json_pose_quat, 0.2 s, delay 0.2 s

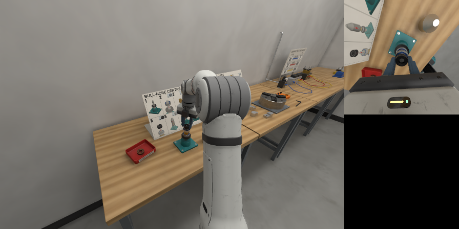R 594 -99 151, -1 1 -100, -67 -74 0, 33. Camera 11 129 608, 82 -20 -53, -24 -97 0
{"arm": {"position": [0.594, -0.099, 0.151], "rotation": [0.001, -0.932, 0.362, 0.004], "gripper": 0.033}}

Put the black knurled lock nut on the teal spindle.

{"arm": {"position": [0.593, -0.099, 0.146], "rotation": [0.002, -0.815, 0.580, 0.003], "gripper": 0.001}}
